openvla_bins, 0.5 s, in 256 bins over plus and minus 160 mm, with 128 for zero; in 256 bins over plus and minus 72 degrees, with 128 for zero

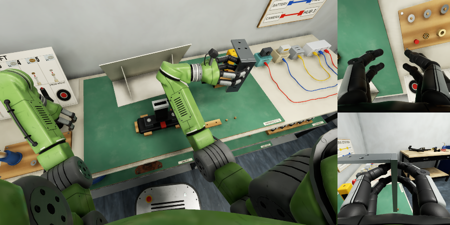R 254 -149 543, 99 -9 5, 10 86 -50, 5, tips 19 -9 146, 18 12 146, -18 12 146, -18 -9 146. L -437 50 656, 0 50 86, -100 1 0, 46, tips 18 31 147, 18 -31 147, -18 -31 147, -18 31 146. Base. Camera 745, 1 -50 -86

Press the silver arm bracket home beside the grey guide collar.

132 128 130 128 128 128 0 128 127 130 128 128 128 128 128 128 128 128 128 131 127 127 128 127 128 93 128 128 128 128 128 128 128 128 128 128 128 128 125 159 131
